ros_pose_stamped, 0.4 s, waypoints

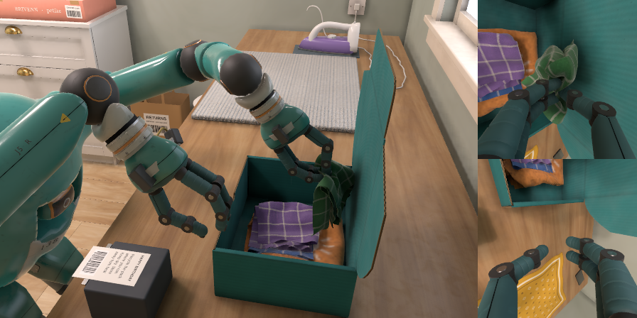R 576 -201 991, 64 1 -77, 77 2 64, 24, tips 0 -21 145, 12 20 147, -12 20 147. L 721 27 951, 65 2 -76, 76 4 65, 0, tips 0 10 145, 12 -2 146, -12 -3 146. Base. Camera 726 -640 1382, -20 83 -53, 97 23 0
right_pose: {position: {x: 0.5762, y: -0.2010, z: 0.9906}, orientation: {x: 0.658, y: 0.672, z: 0.242, w: 0.239}}
right_gripper: {position: 0.0243}
right_thumb: {thumb_x: 0.0000, thumb_y: -0.0215, thumb_z: 0.1454}
right_index: {index_x: 0.0115, index_y: 0.0200, index_z: 0.1466}
right_middle: {middle_x: -0.0115, middle_y: 0.0199, middle_z: 0.1468}
left_pose: {position: {x: 0.7212, y: 0.0271, z: 0.9513}, orientation: {x: 0.650, y: 0.678, z: 0.245, w: 0.241}}
left_gripper: {position: 0.0000}
left_thumb: {thumb_x: 0.0000, thumb_y: 0.0097, thumb_z: 0.1445}
left_index: {index_x: 0.0115, index_y: -0.0018, index_z: 0.1457}
left_middle: {middle_x: -0.0115, middle_y: -0.0027, middle_z: 0.1459}
base: {forward: 0.0000, left: 0.0000, turn_left: 0.000}

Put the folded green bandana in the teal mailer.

right_pose: {position: {x: 0.5762, y: -0.2011, z: 0.9905}, orientation: {x: 0.658, y: 0.672, z: 0.242, w: 0.239}}
right_gripper: {position: 0.0245}
right_thumb: {thumb_x: 0.0000, thumb_y: -0.0213, thumb_z: 0.1454}
right_index: {index_x: 0.0115, index_y: 0.0204, index_z: 0.1468}
right_middle: {middle_x: -0.0115, middle_y: 0.0198, middle_z: 0.1469}
left_pose: {position: {x: 0.7272, y: 0.0263, z: 0.9325}, orientation: {x: 0.650, y: 0.676, z: 0.249, w: 0.243}}
left_thumb: {thumb_x: 0.0000, thumb_y: -0.0192, thumb_z: 0.1259}
left_index: {index_x: 0.0115, index_y: 0.0203, index_z: 0.1322}
left_middle: {middle_x: -0.0115, middle_y: 0.0192, middle_z: 0.1332}
base: {forward: -0.0001, left: 0.0000, turn_left: 0.000}
